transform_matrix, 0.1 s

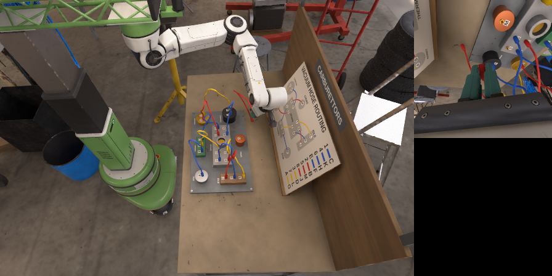R 765 -64 216, -23 36 -91, -86 -52 1, 12. Base. Camera 593 -786 1125, -5 55 -84, 100 0 -7
matrix: 0.465 -0.855 -0.230 0.765 -0.777 -0.518 0.357 -0.064 -0.425 0.012 -0.905 0.216; gripper: 0.012
base: 0.000 0.000 0.000

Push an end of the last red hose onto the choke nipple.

matrix: 0.478 -0.815 -0.327 0.752 -0.690 -0.579 0.434 -0.080 -0.543 0.019 -0.840 0.193; gripper: 0.000
